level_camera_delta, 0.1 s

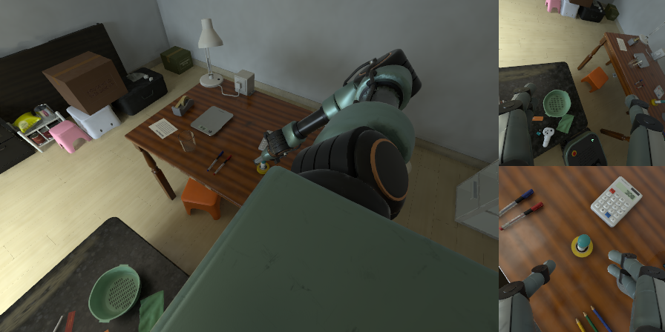R 79 704 565, -10 90 42, 92 -8 40, 78, tips 0 -48 145, 12 47 147, -12 47 147. L -633 506 28, -8 71 70, 77 -40 50, 126, tips 0 75 145, 12 -74 147, -12 -74 147. Camera 1598, 0 80 60, 100 0 0

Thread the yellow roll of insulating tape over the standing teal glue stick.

done
